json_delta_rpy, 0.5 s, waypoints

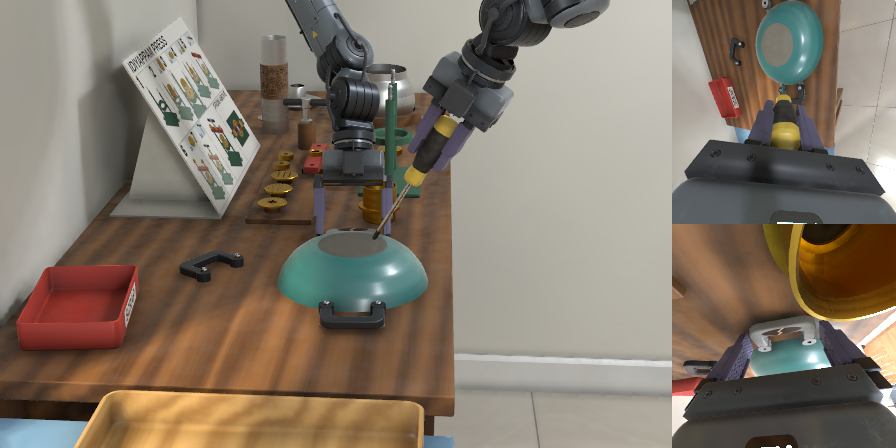R 69 -101 23, 25 43 -87, -86 51 0, 94. L 124 188 232, 28 -41 -86, -50 70 -50, 30. Base. Camera 904 1323 643, -46 -82 -35, -87 49 -1

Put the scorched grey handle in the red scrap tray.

{"right": {"position": {"x": 0.6, "y": 0.1, "z": 0.0}, "rotation": {"roll": -0.5, "pitch": -0.2, "yaw": 0.0}, "grip": 0.80}, "left": {"position": {"x": 0.0, "y": 0.1, "z": 0.3}, "grip": 0.00}, "base": {"forward": 0.1, "left": 0.0, "turn_left": 0.0}}
